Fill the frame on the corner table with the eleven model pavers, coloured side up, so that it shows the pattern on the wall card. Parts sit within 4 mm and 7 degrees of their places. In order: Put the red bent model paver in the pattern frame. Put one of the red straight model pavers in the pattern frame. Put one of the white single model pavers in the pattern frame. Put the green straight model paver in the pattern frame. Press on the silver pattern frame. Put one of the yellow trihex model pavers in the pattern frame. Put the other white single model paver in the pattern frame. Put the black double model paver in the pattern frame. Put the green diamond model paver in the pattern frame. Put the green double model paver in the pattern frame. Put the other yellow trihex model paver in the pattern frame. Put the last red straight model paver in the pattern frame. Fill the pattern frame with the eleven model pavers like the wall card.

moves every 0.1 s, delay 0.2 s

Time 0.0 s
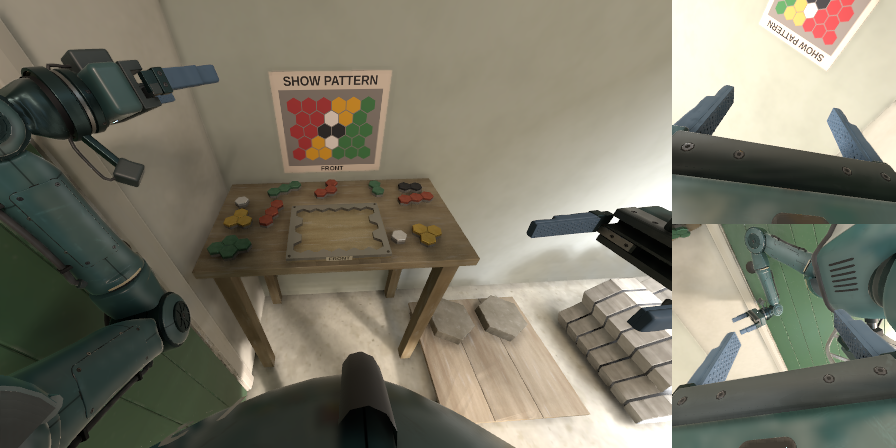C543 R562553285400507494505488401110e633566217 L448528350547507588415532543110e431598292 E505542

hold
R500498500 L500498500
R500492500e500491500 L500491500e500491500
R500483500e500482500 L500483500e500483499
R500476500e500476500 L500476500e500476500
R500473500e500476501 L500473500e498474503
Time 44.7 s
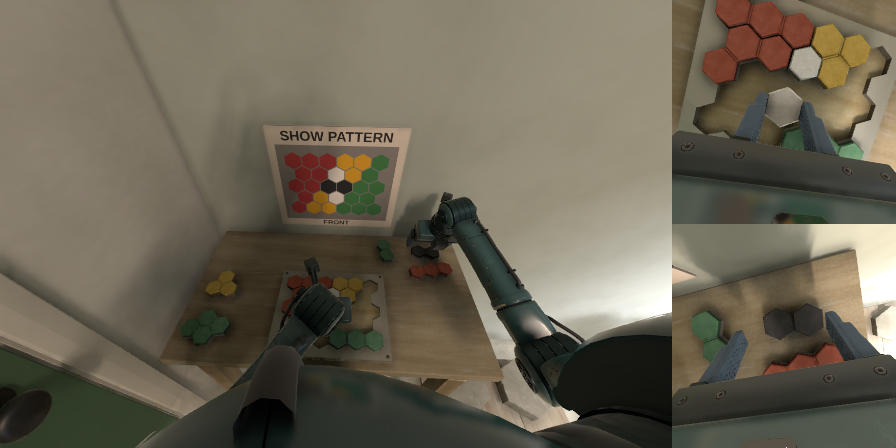C545 R571643370504592539600499491092e585608276 L496642315500590544600500500039e445618243 E489544

R500500500
hold
hold
hold
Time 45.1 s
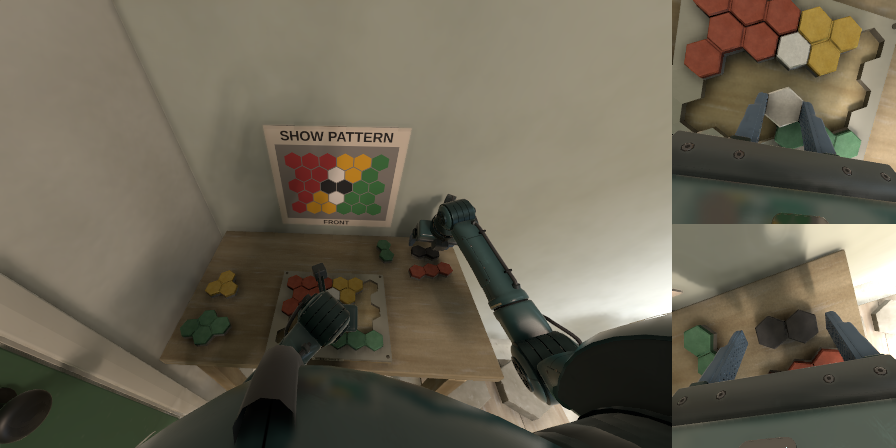C545 R573645372507591540599499485092e584608277 L498644314503590544600499495039e445619242 E489544

L499499500
L499499501
hold
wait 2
R500505500 L500504499500501500500
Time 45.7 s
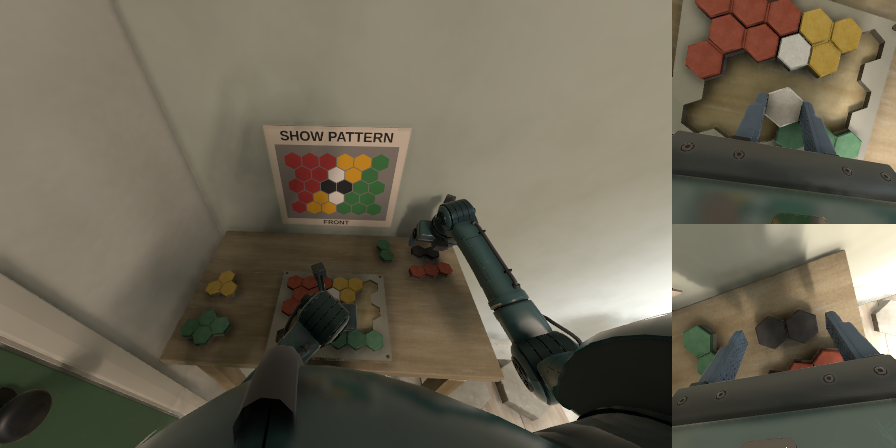C545 R573645372507591540599499485092e584608277 L498644314503590544600499496039e445619242 E489544

R500510499 L500509499
R499513499 L500513499
R500513500 L500514500
R500512500 L500513500
R500510500 L500509500
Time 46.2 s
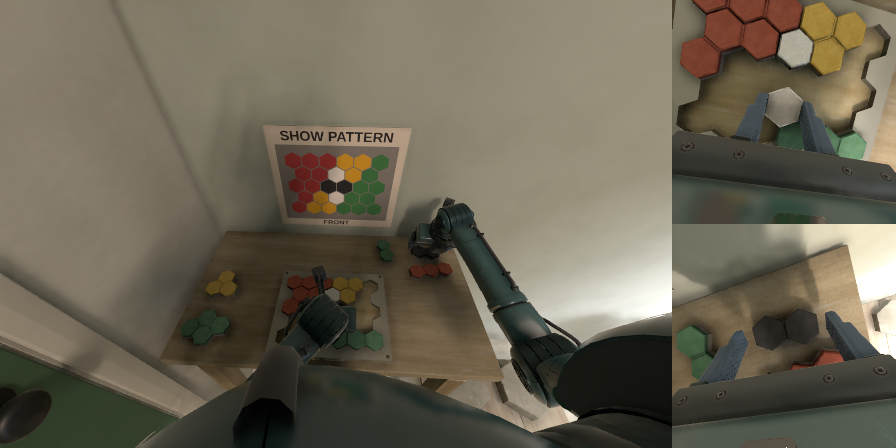C545 R573649371507591540599499485092e583609276 L498647314503590544600499495039e444619241 E489544

R500506500 L500505500
R500503500 L500503500
hold
hold
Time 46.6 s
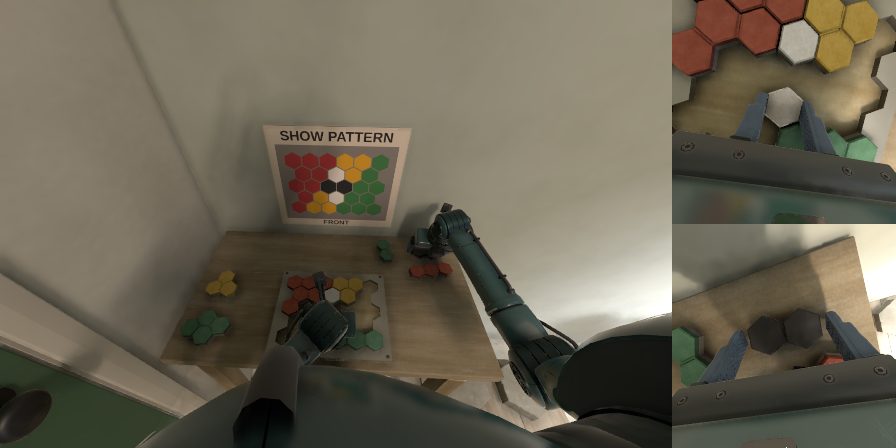C545 R573653371507591540599499485092e583609275 L498651314503590544600499495039e444619240 E489544

R500500500500500500481 L500501500499500500511
hold
L500501500500500500500
hold
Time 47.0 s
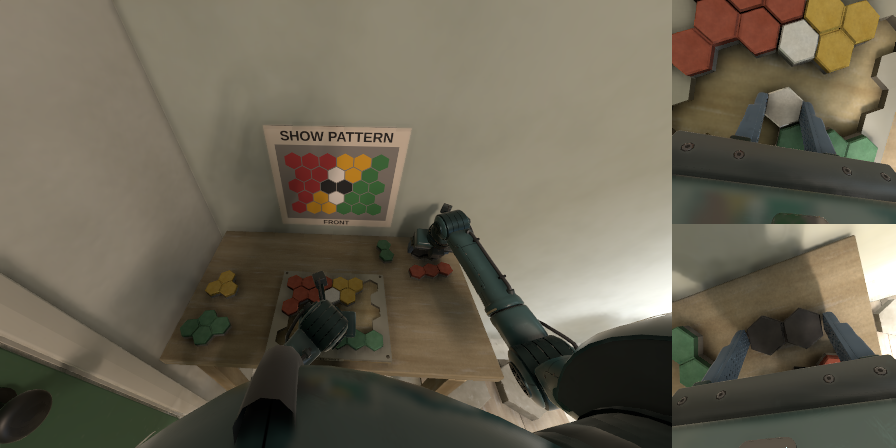C545 R573653371507591540599499485082e583609275 L498651314503590543600499495043e444619240 E489544

R500498500500500500490 L500498500
R500487500500500500490 L501487500
R499476500 L500477500500499500500
R496473497 L496478500500495500500
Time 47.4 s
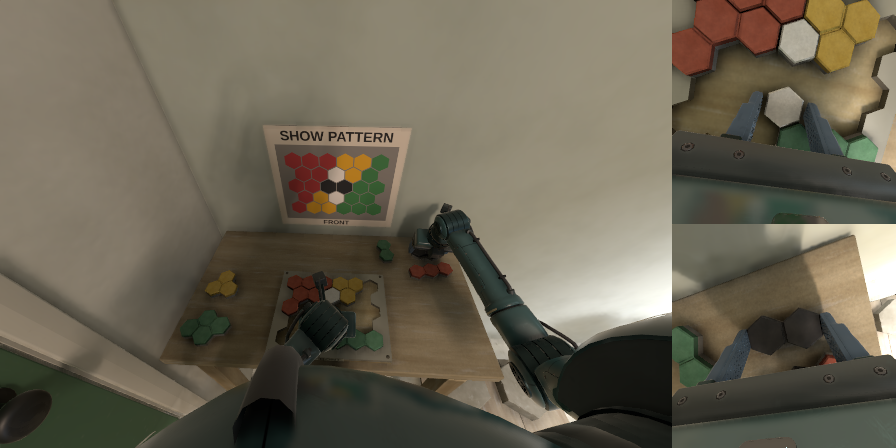C545 R573653371507592540599499485081e583609275 L498651314503590543600499495050e444619240 E489544

R490479493 L489486499500490500500e498499506
R479486486500499500500 L479493499500485500500e494500502
R470491480 L471496499500483500500e493501497
R464496477500499500500 L466498499499481500500
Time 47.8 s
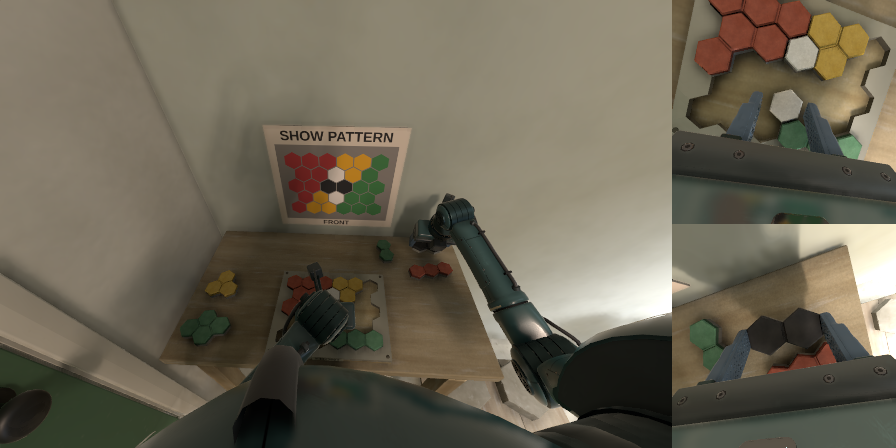C545 R570643369507591540599499485081e583609276 L495642314499590543600499504050e445619242 E489544

R463498476500499500500 L465500498499481500500
R463500475500498500500 L464500498500480500500
R463500476 L464500498500480500500
R463500476 L464500499500481500500
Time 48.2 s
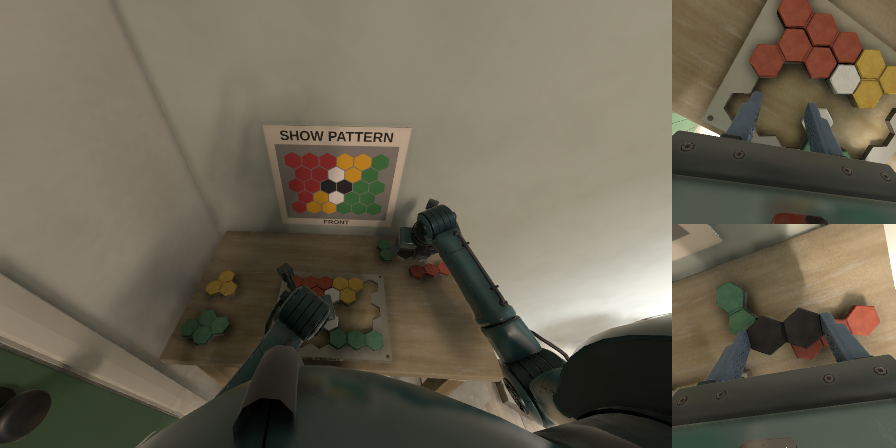C545 R555641360506591540599499487081e579612271 L481642313488591541595499531050e442619240 E489544

R463499476500499500500 L464500499500481500500
R463500475500498500500 L464500499499481500500
R464500475 L465500498499481500500
R463500476 L465500499500481501500e494499499
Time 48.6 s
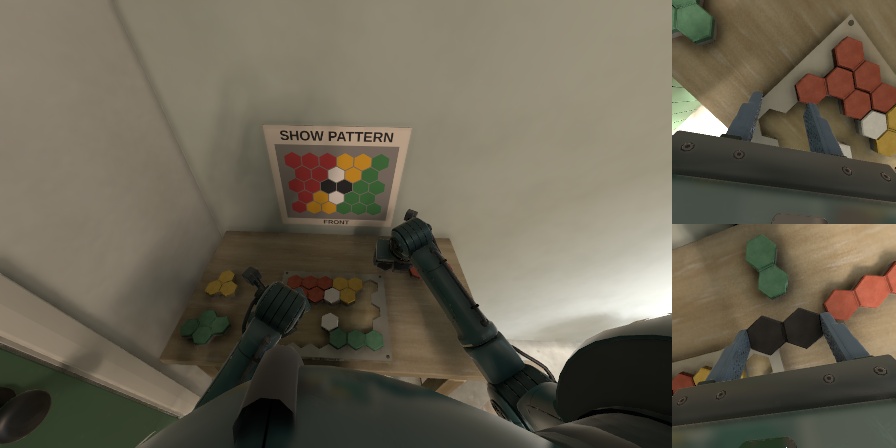C545 R540641350506591541599499488081e573616267 L466642313477591535583499556050e440620236 E489544

R463500476499499500500 L465500499500481500500
R463499476499498500500 L464500499500481500500
R464499476500498501500 L465500498499481500500
R463500476 L465500499500481500500
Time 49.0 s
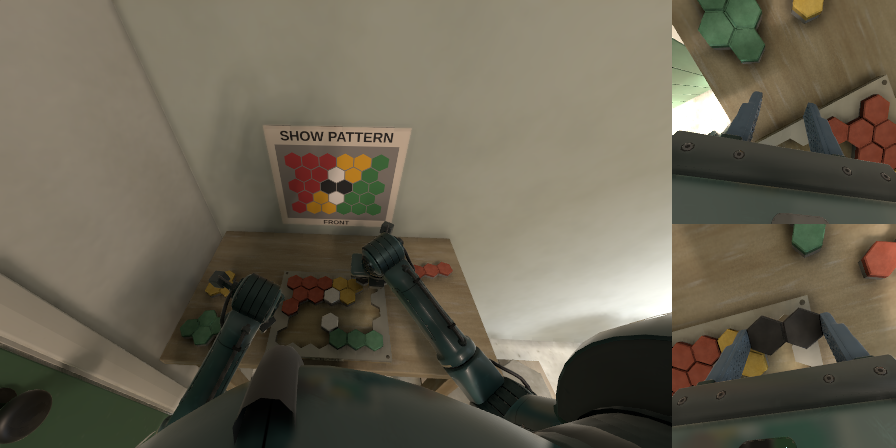C545 R524642340505591540600499490081e566618263 L452642312469591527565499576050e438620236 E489544

R463500476500499500500 L465500499500481500500
R464501476 L464500499500480500500
R466502478500498500500 L464499499500480500500
R475505483 L465500498500481500500e493498508
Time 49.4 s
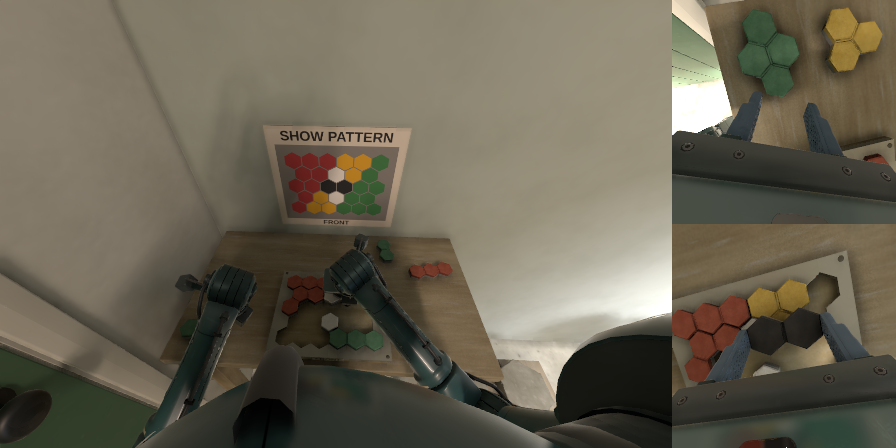C545 R509641330504591541600499492081e557620259 L437642312463591517541500591050e438620236 E489544

R484506490 L465500498500481500500
R493504495 L465502499500481500500
L468504499500482500500
L476508499499484500500
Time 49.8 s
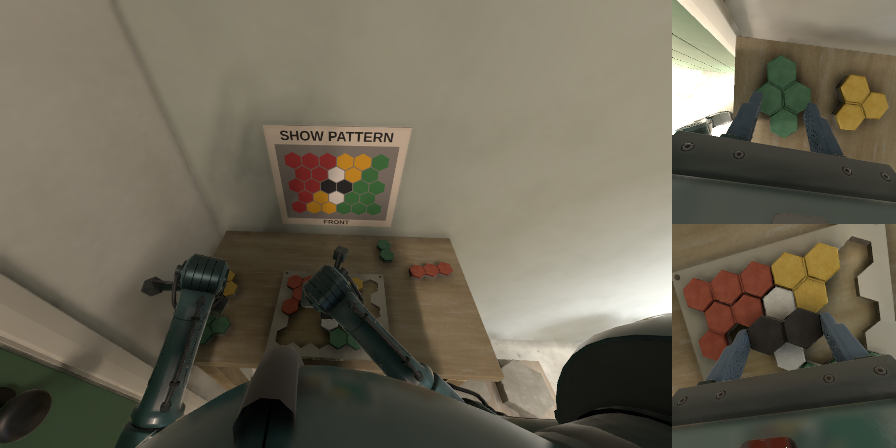C545 R499643324504591541600499494081e551620256 L422642311460591506514500599050e435619239 E489544

R500500500 L485509500500487500500
L493506500500493500500
hold
L500500500500500500500
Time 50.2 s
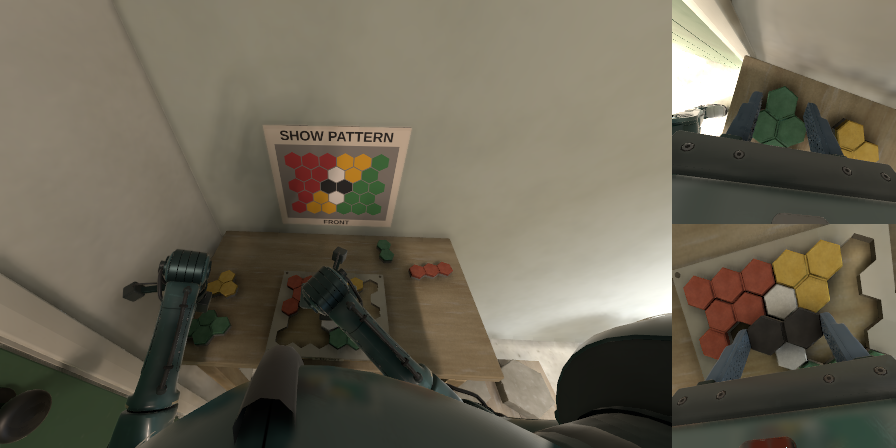C545 R499644324503591541600499494081e551620256 L413645311460591496492501600050e435618242 E489544

hold
R500500500 L500501500
R500504500 L500504500
R500509499500499500500 L500509500
R500512499 L500513500501500499500
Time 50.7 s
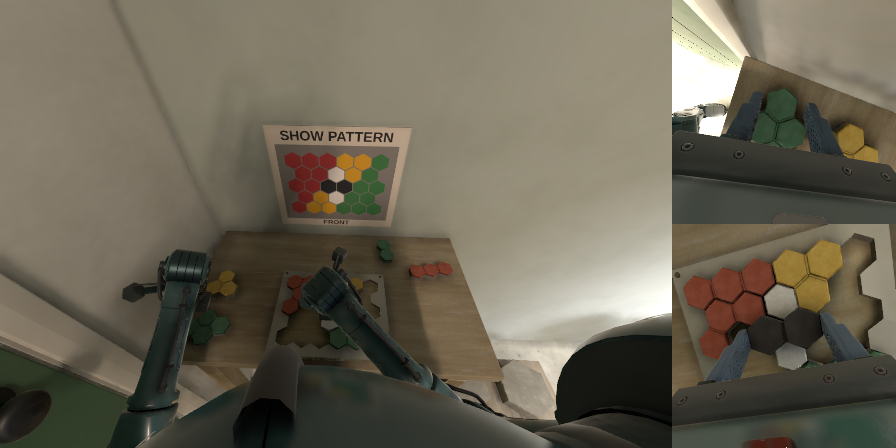C545 R499644324503591541600499494081e551620256 L413646311460591496492501600050e435618242 E489544

R500513500 L500514499
R500512500 L500512499
R500510500 L500509500
R500505500 L500505501
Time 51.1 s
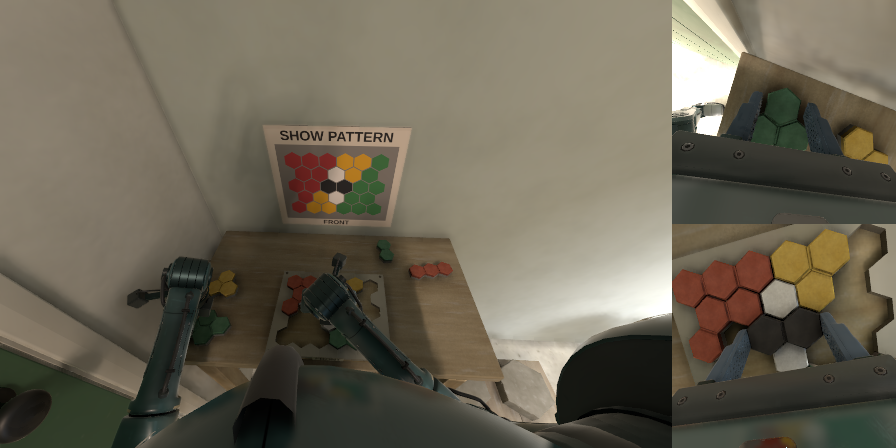C545 R499649324503591541600499495081e552621254 L413651311461592497492500600050e436619241 E489544

R500502500 L500502500
hold
R500501500500500500511 L500500500500500500481
hold
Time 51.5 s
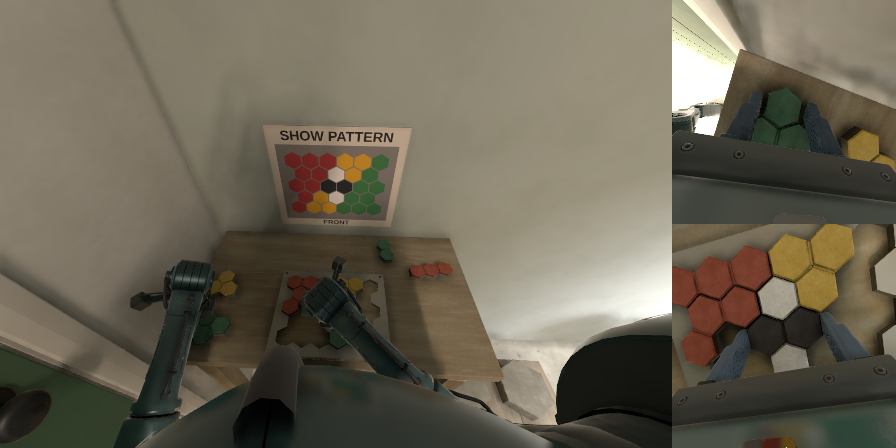C545 R499651324503591541600499495081e553621254 L413653311461592497492500600050e436619240 E489544

R500500500
hold
hold
hold
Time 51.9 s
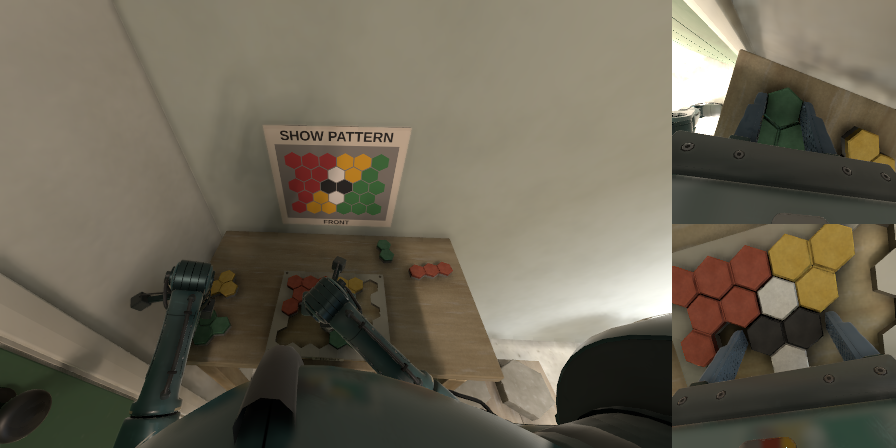C545 R499651324503591541600499495092e553621254 L413653311461592497492500600040e436619240 E489544

R500498500 L500498500
R500488500 L500487500
R501477501 L501476500500501500500
R503477504500502500500 L504472501500505500500
R507484509500503500460 L509475501500510500500e493498501
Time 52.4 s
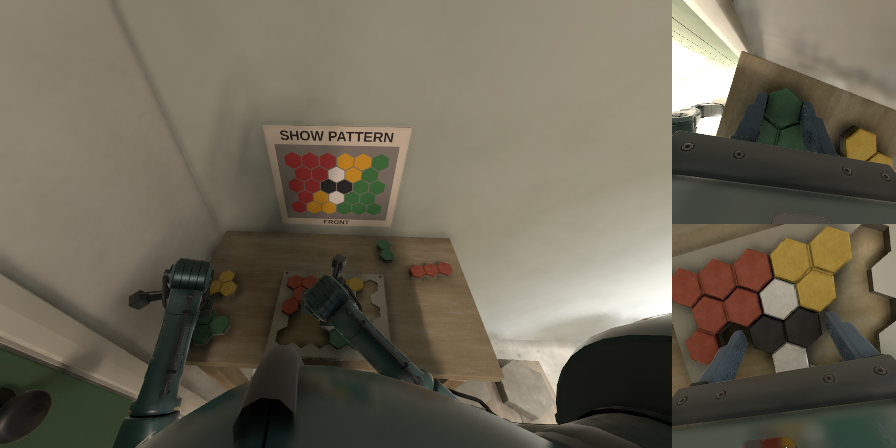C545 R499648324503591541600499495092e552621254 L413650311460592497492500600039e436619240 E489544

R513491517500504500460 L516482501500515500500
R519495525501505500464 L523489502500518500500
R523498529501506500500 L529496502500519500500
R524499531500506500500e507496518 L530498503500519500500
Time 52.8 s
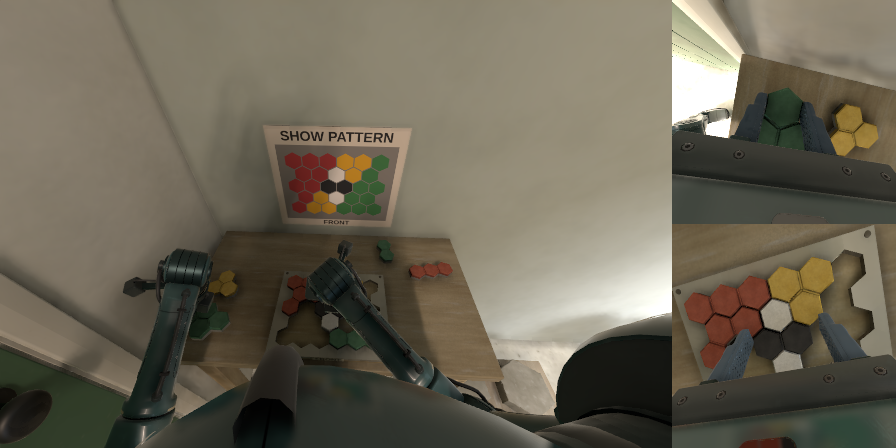C545 R503642329505591541600499490073e551620257 L417641311460592504509500600039e434618241 E489544

R524500531500506500500e507496519 L529499502500519500500
R524500531500506500500e506495518 L529499503500520500500
R524500531501506499500e505495517 L530499503500520500500
R524500531501506499500 L530499503500520499500
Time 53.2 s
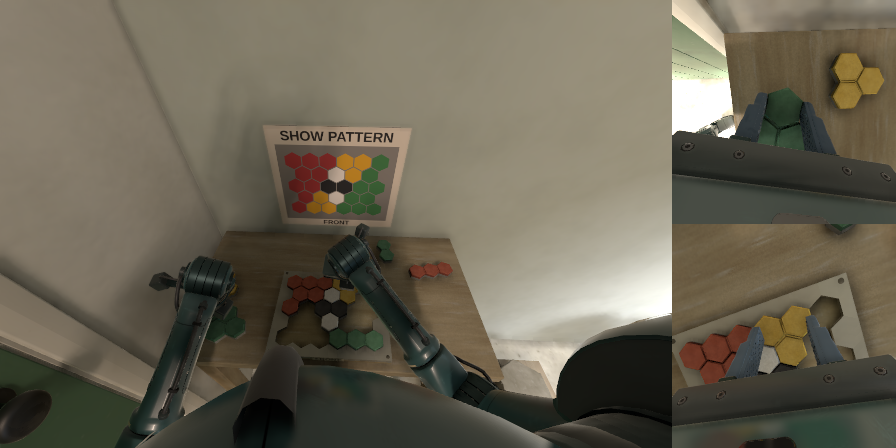C545 R513642342508591540598500481050e554618264 L429640312462591515536500593039e435619238 E489544

R524500531500506500500 L529500502500519499500
R524500531500506500500 L529500502500519500500
R523500531501506500500 L529499502500520500500
R523500531501506500500 L530499503500520500500
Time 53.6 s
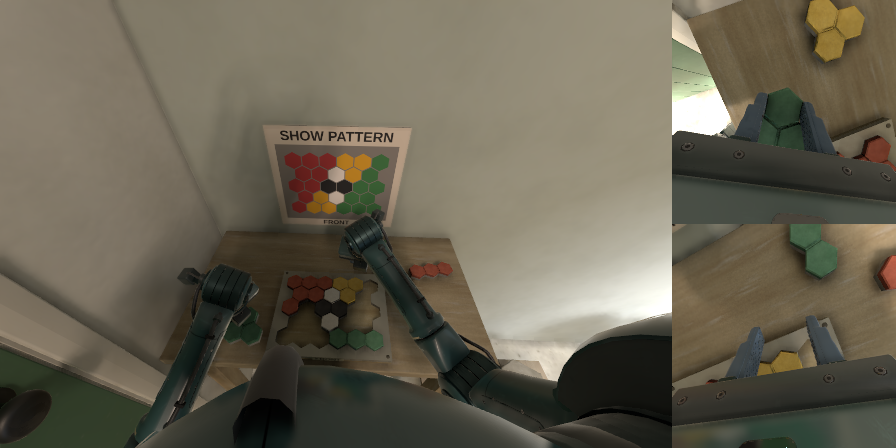C545 R523641354512591540596499473050e555616272 L442641314468591525560500580039e435619236 E489544

R523500531500506500500 L529499503499520500500e497499503
R524500531500506500500 L530499503499520500500e497498505
R523502530501506500500 L529499503500519500500e498499504
R522504528501506500500 L530499502500519499500
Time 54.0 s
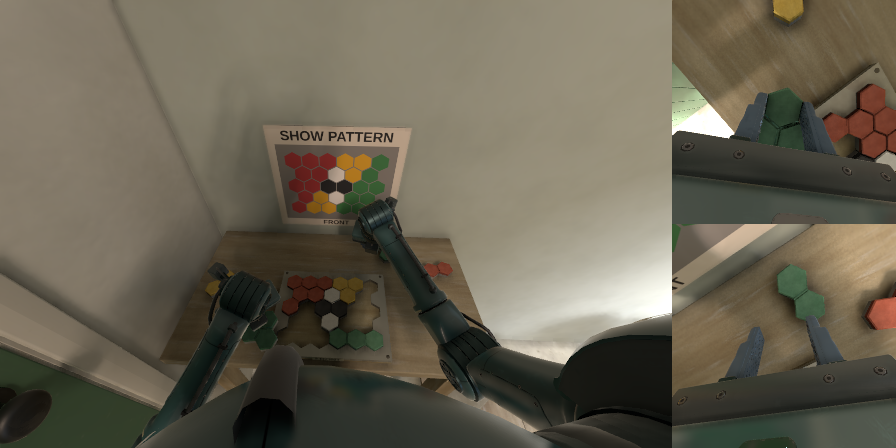C545 R533642367516591539593499465050e556612280 L454641315476591533581500559039e434619236 E489544

R516507521500505500500 L529499502500520499500
R510509513500504500500 L529499503500520500500
R504507505 L529500503500520500500
L530499502499519500500
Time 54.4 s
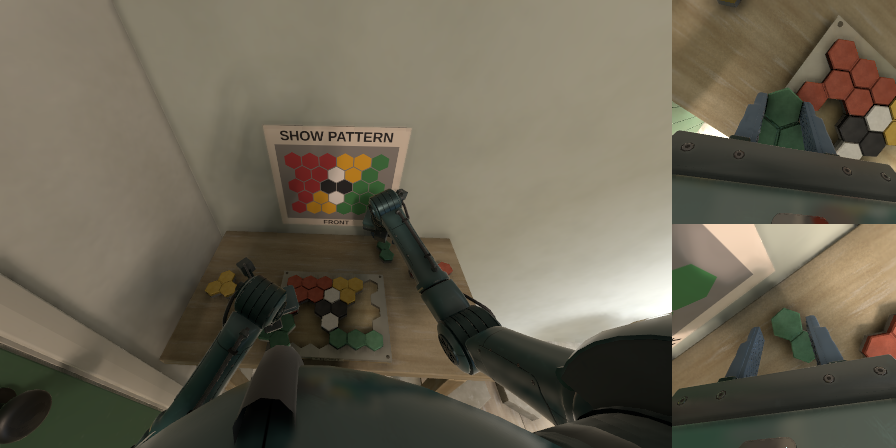C545 R541644378519591537590499457050e557607287 L466640316487591539594499534039e434619238 E489544

L530499502499519500500
L529499503500520500500
L528499503500520499500
R500500500 L529499502500520499500
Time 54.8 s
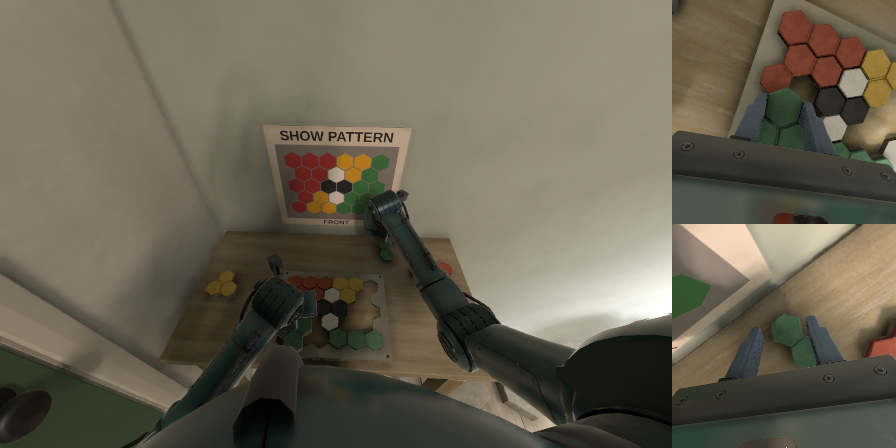C545 R542645378519591538590499456050e557607288 L479641317497591541600500507039e435618241 E489544

L529499502499520500500
L530499502499520500500
L529498503500519500500
L529499502500519500500
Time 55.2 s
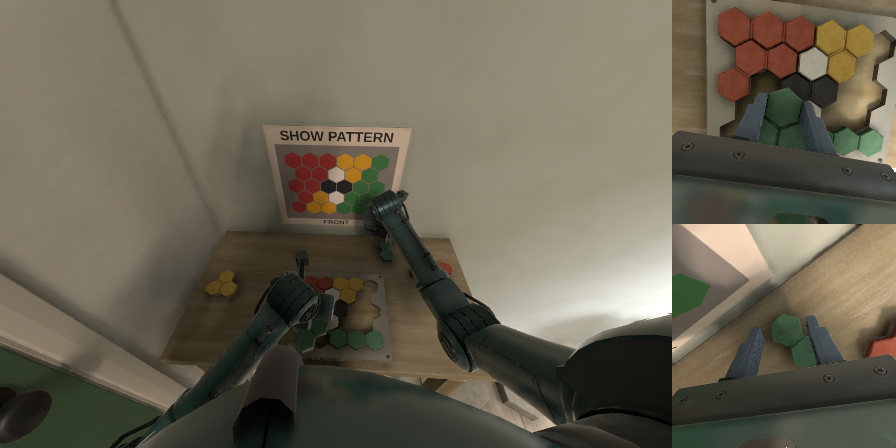C545 R542645378519591538590499456050e557607288 L490641318510591540597500478039e436617245 E489544

L529499502500520500500
L529499502500520500500
L529499503499520500500
L529499503499519500500e508491519
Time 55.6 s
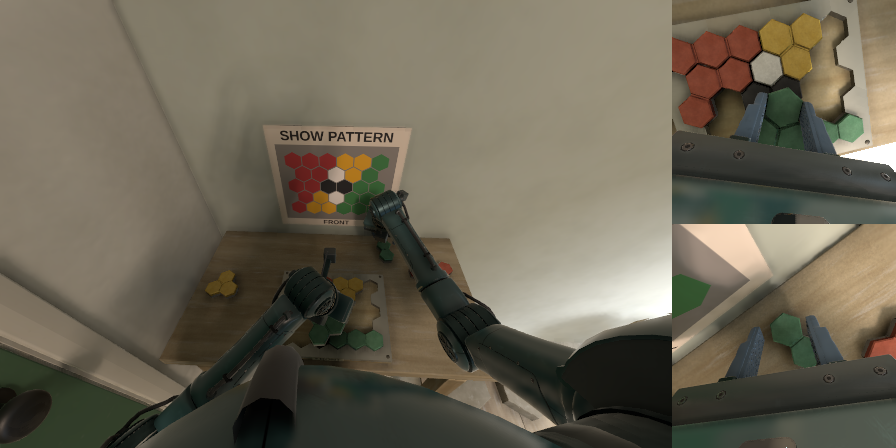C545 R542645378519591538590499456050e557607288 L503641319521591536587500451039e439615251 E489544

L529498503500519500500
L528499502500520500500
L528500502500520500500
L525502502499519500500
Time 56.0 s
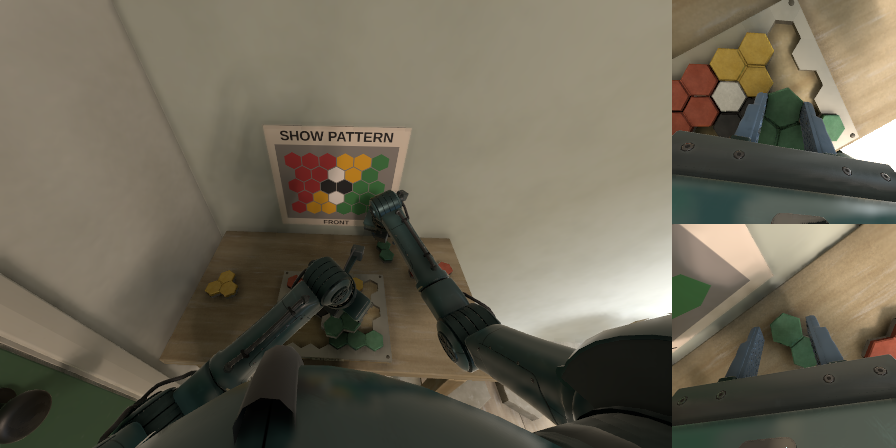C545 R542645378519591538590499456050e557607288 L515641320530591529570499429039e442612258 E489544

L519503502499516500500
L512504501500513500500
L505503500500508500500
hold
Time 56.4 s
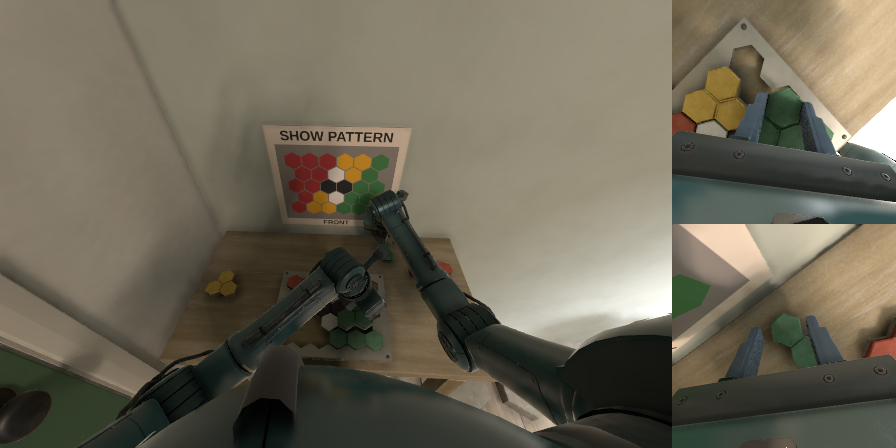C545 R542645378519591538590499456050e557607288 L525642321537591520550499413039e447608265 E489544

L500499500
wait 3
L500499499500500501500
hold
hold
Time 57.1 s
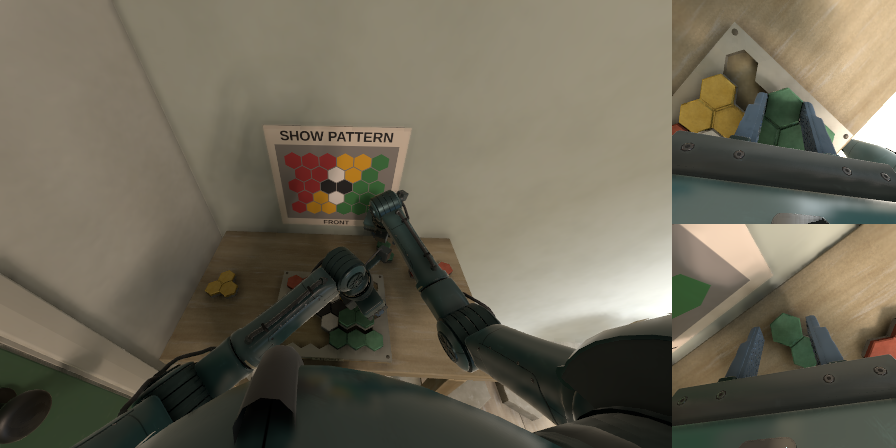C545 R542645378519591538590499456050e557607288 L526643321538591518546499411039e447607265 E489544

hold
R500504500 L500504500
R500509499 L500509500
R500513499 L500513500499499501500
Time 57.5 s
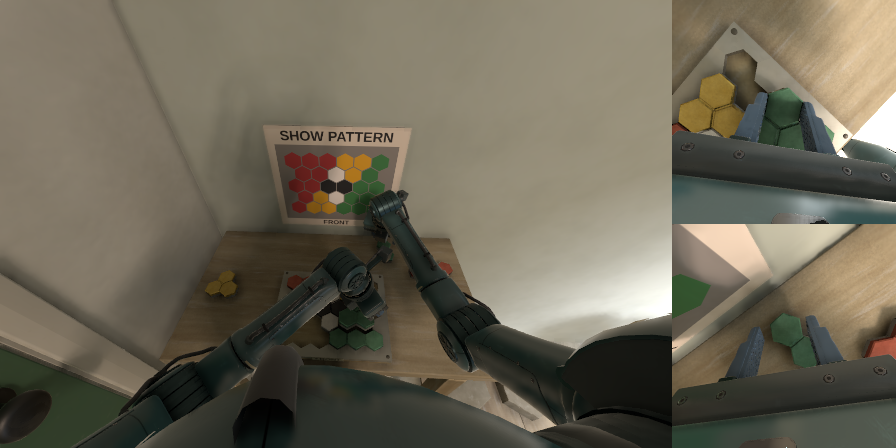C545 R542645378519591538590499456050e557607288 L526643321537591518545499411039e448607266 E489544

R499513500 L499513500
R499511500 L500511500500500500500
R500509500 L499509499
R500505500501501500500 L500505499
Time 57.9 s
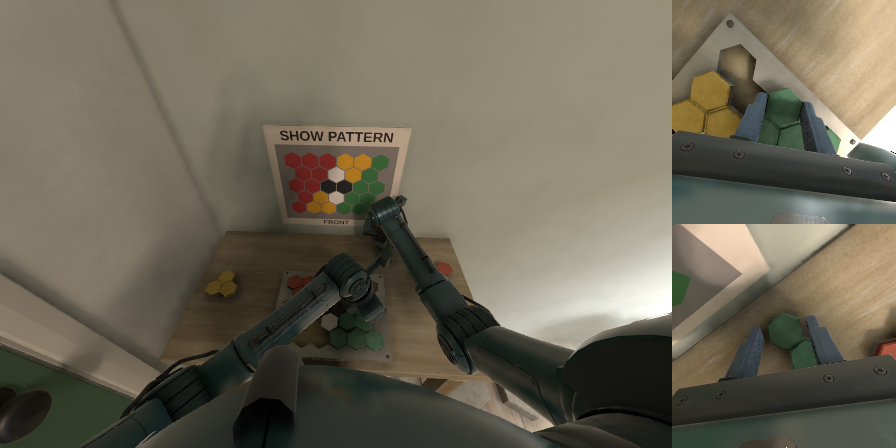C545 R542650378519591538590499456050e557607287 L526648321537591518546499411039e448608265 E489544

R500503500
R500501499500500500500 L500500500
hold
hold
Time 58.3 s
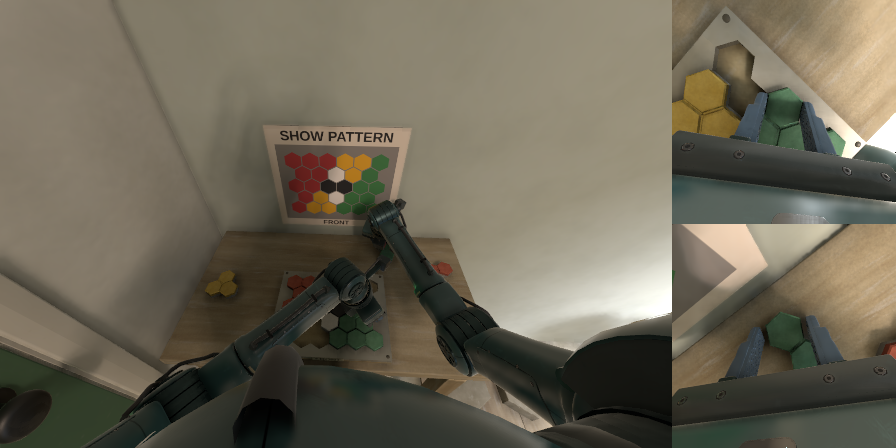C545 R542652378519590538590500456050e556608287 L526650321537591518546499411039e448608264 E489544

R500499500500500500481 L500501500500500500511
hold
R500500501
hold
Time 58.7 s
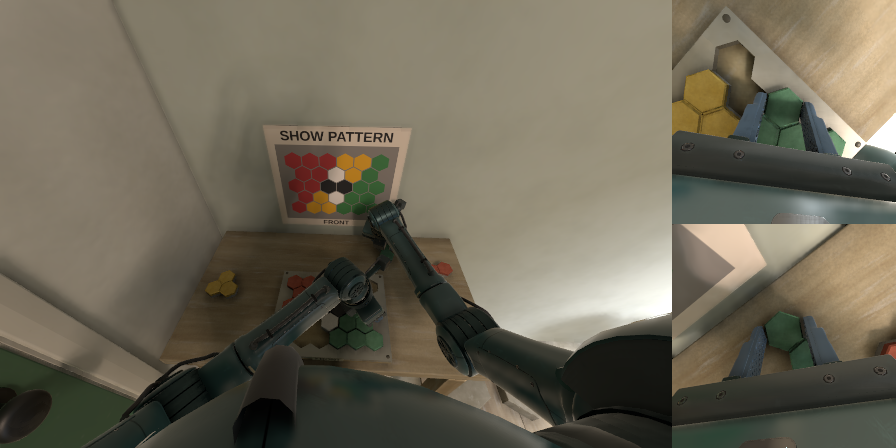C545 R542652378519591538590499456041e556608286 L526651321537591518546499411045e448608264 E489544

R500498500500500500490 L500498500
R500488500500500500490 L500488500
R500476500 L499477500500499500500
R499473499500502500500 L495479501500495500500
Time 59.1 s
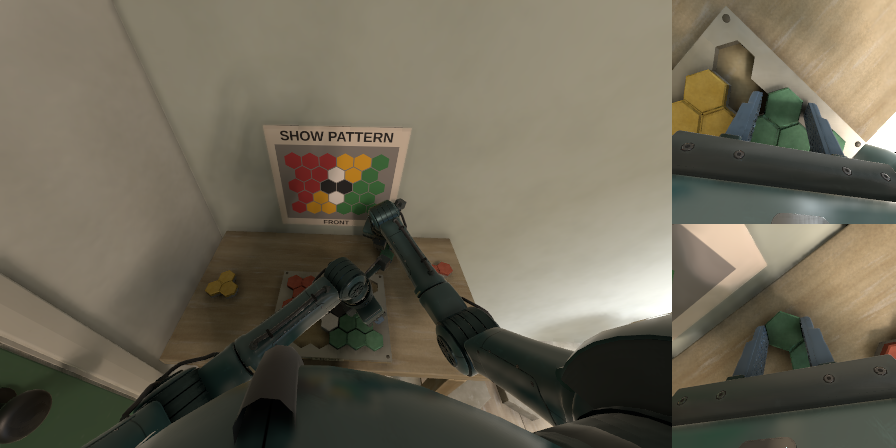C545 R542652378519591538590499456039e556608286 L526650321537591518546499411050e448608264 E489544

R498478496500503500500 L489487502500490500540
R497485492500505500500 L479495504500485500540
R496490489500506500500 L470497506500481500540
R495496487500506500500 L465499507500480500500
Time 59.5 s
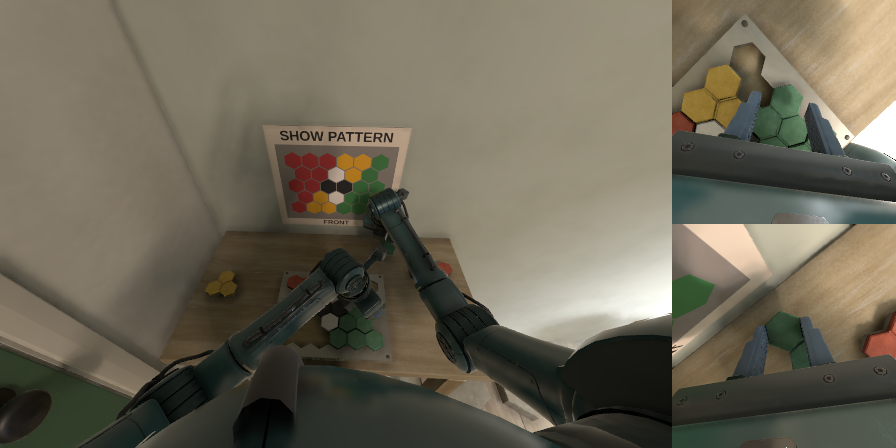C545 R541642377520591537588500453039e556607287 L523643321535591521554499416057e447608264 E489544

R495499486500506500500 L464499508501480500500
R495500486500507499500 L463500508500480500500
R495499486500507500500 L463500508500480500500
R495500486500506500500 L462500508500480500500
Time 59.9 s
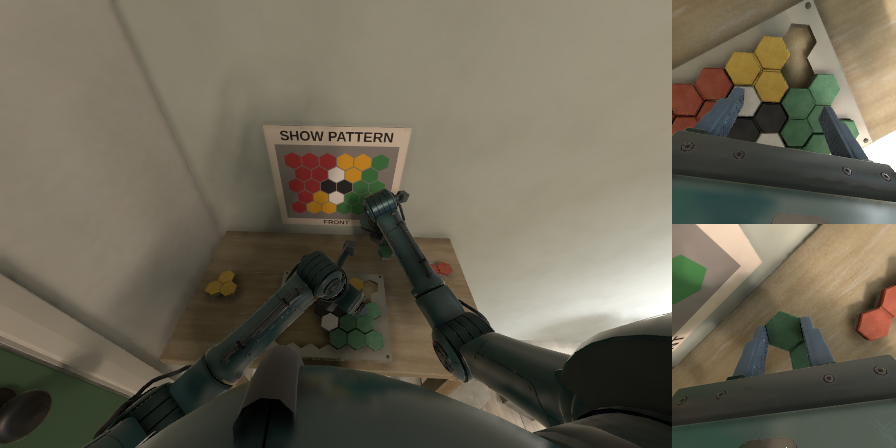C545 R539641372523590536584500446039e554609285 L508642324528591530576499435092e441611260 E489544

R495499487500506500500 L463500508500480500500
R494500486500506500500e497503495 L463500508500480500500
R494500486500506500500 L463500507500480501500
R496500486500506500500 L463500507500480501500
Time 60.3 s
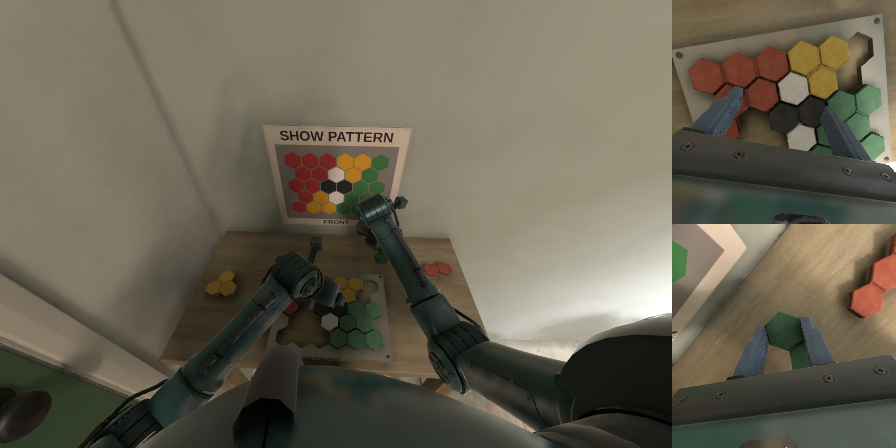C545 R537640366527590534578500438039e552611282 L493642328518591536591498459092e435613255 E489544

R495499486499507500500 L463500508500480500500
R495500486499507500500 L462500508500480500500
R495499487500506500500 L463500508500480500500
R495500486500506500500 L463500508500480501500
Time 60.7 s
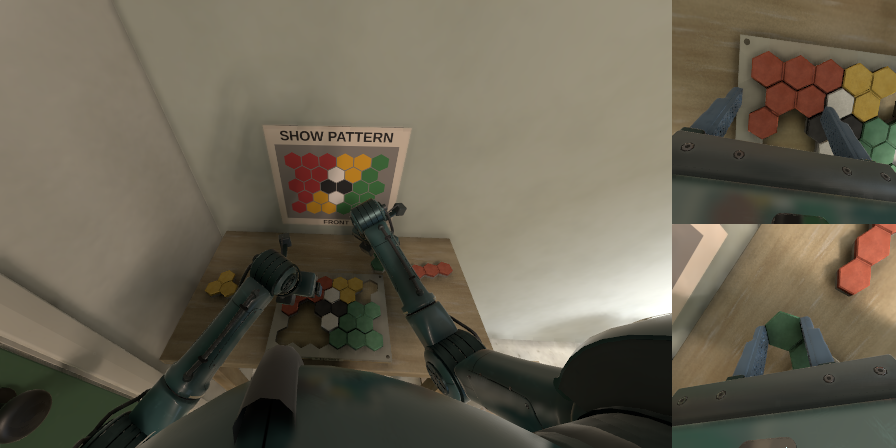C545 R535641360530591530572500431039e550612279 L477642331506592540599499487092e432614252 E489544

R495500486500506500500 L463500507500480501500
R494500486500506500500 L462500507500480500500
R495499487500506499500 L463500507501480500500
R495499486499507500500 L463500508500480500500
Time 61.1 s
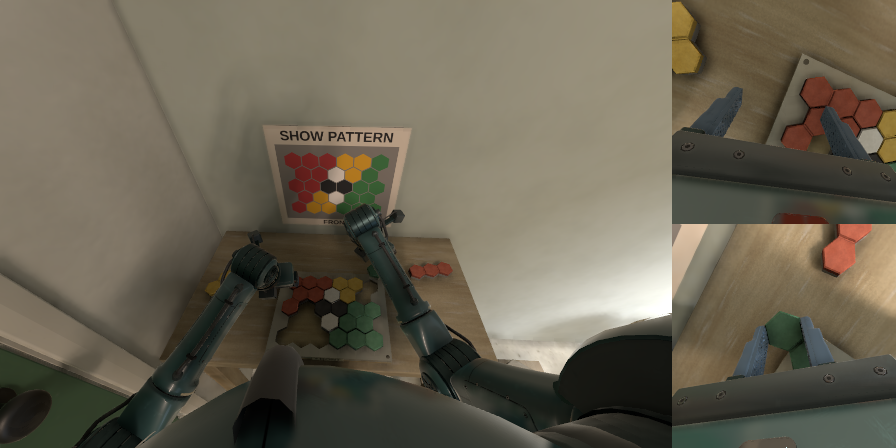C545 R533641355532590528566500425039e548614276 L461642334494592540599499516092e430614251 E489544

R495500486500507500500 L463500508500480501500
R495500486500506500500 L463499508500480500500
R495499487500506500500 L463499507500480500500e494496507
R495499486499506500500 L463499508500480500500
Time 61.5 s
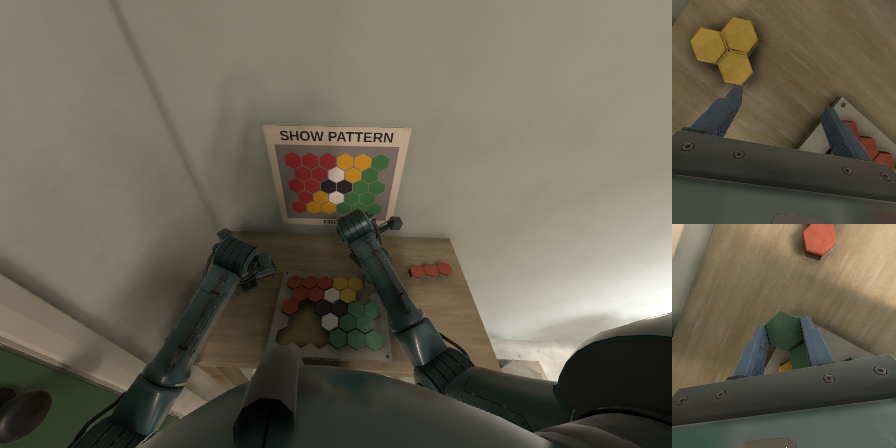C545 R530641349535590525559500419039e545615272 L446642338483592536590500544092e429614251 E489544

R495500486500506500500 L463500508500480501500
R495501487500506500500 L464502508500481500500
R495502488500506500500 L467504507500481500500
R496505491500506500500e499500497 L475507505500483500500
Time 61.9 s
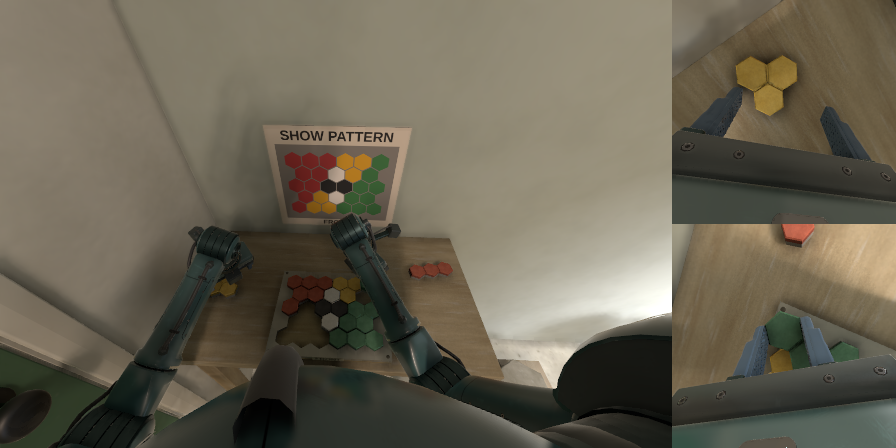C545 R528640343537590522552500414039e543615269 L430642341473592530574500568092e427612255 E489544

R497506494500505500500e503500500 L484509503500487501500
R500504497 L493506501500493501500
L498503500
hold
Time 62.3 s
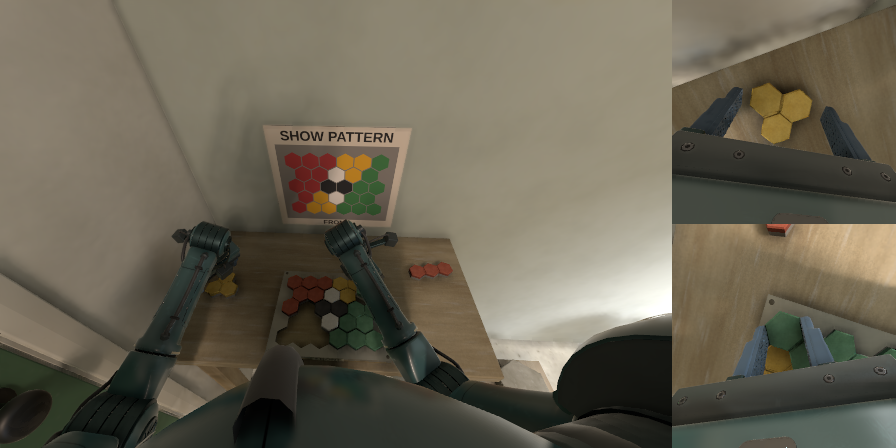C545 R527643340538590519545500411039e542616267 L421646343467592523557500582092e427610258 E489544

L500500500
R500501500
R499505500
R499509499
R499512499
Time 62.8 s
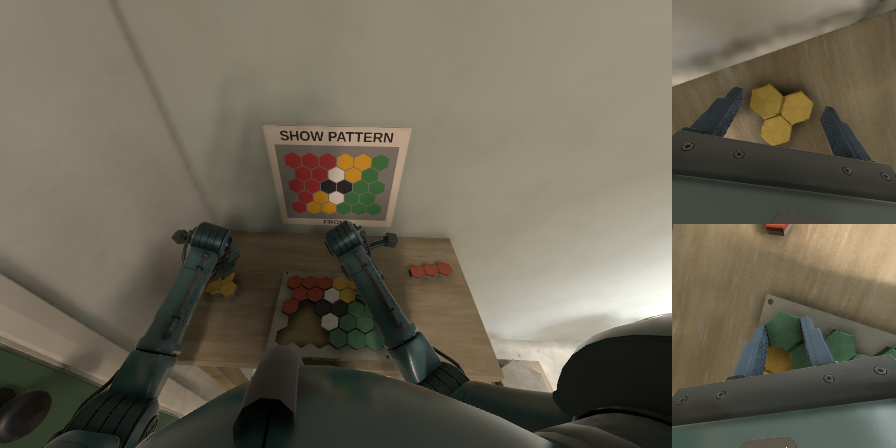C545 R527643340538590519545500411039e542616267 L421646343467592523557500582092e428610259 E489544

R500513500
R500512500
R500509500
R500506500
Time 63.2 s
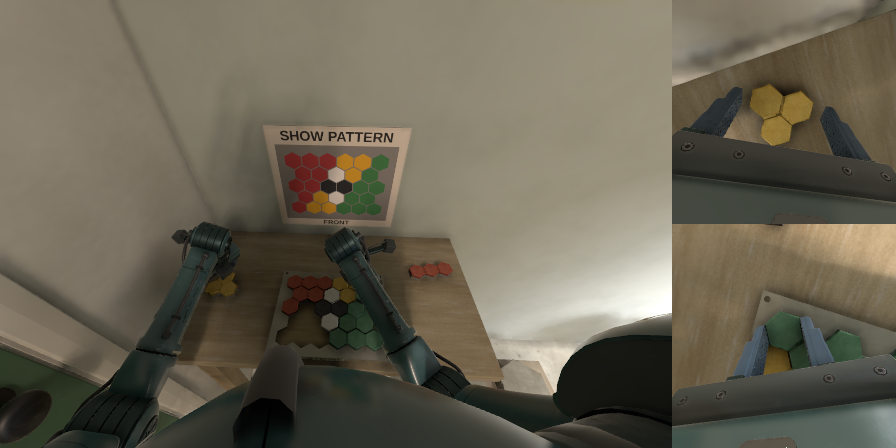C545 R527648340538590519545500411039e542617266 L421646343467592523557500582092e428610259 E489544

R500503500500500500511
hold
hold
hold
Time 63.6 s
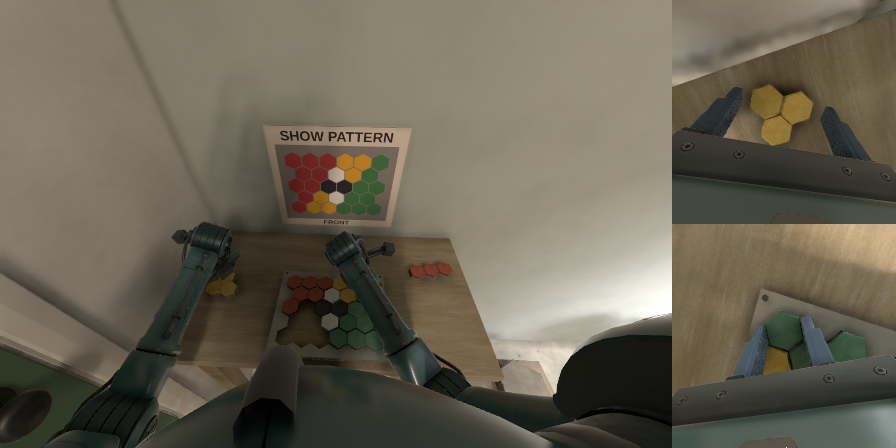C545 R527650340538590519545500411044e543617266 L421646343467592523557500582092e428610259 E489544

R500498500
R500488500
R500477501500499500500
R501478501500495500500
R503487501500489500500
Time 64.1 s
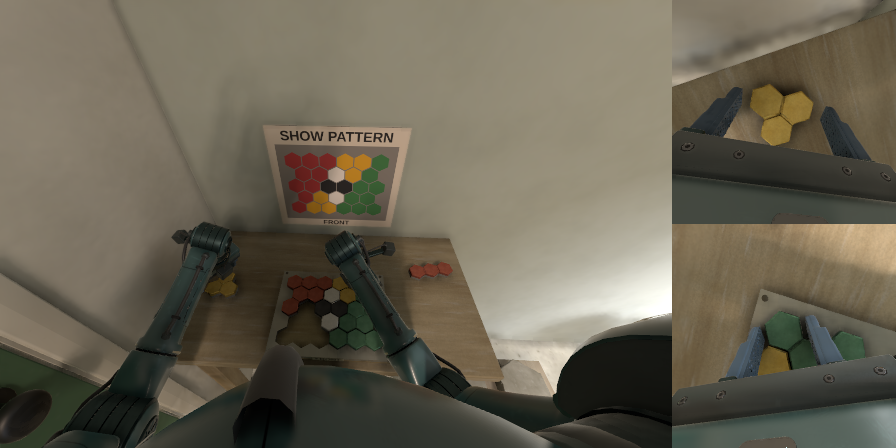C545 R527649340538590519545500411050e542617266 L421646343467592523557500582092e428610259 E489544

R507494502500484500500
R510497504500481500500
R511498504500480500500e526503498
R512500504500480500500
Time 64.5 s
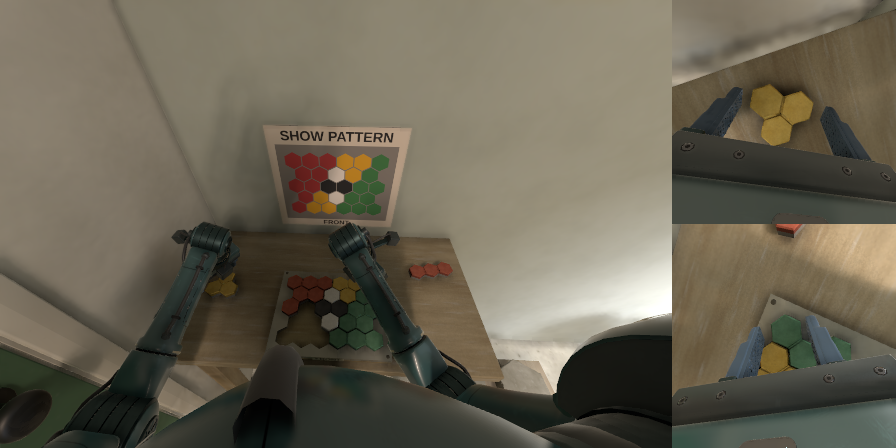C545 R528642340535590524557500418050e546617266 L421646343467592523557500582092e428610259 E489544

R512500504500480500500
R511500505500479500500
R511500504500479500500
R512500504500480500500
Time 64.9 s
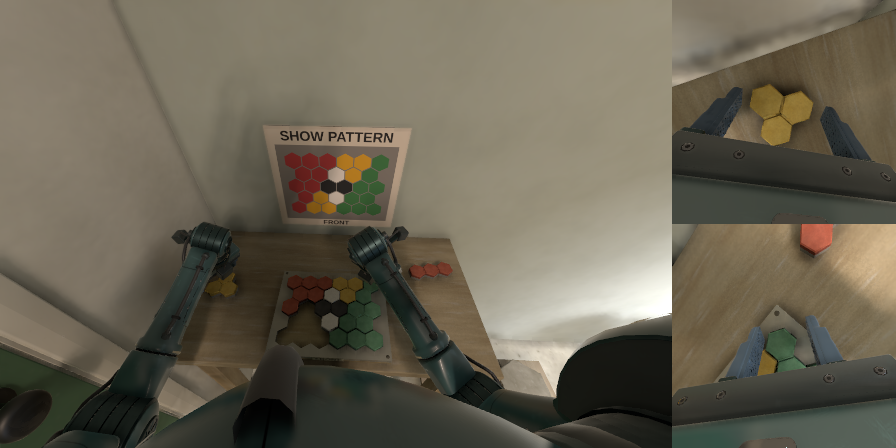C545 R533642342527590533578500437050e557618264 L421646343467592523557500582092e428610259 E489544

R512500504499480500500
R512500505499480500500
R511500505500480500500
R511500505500479500500
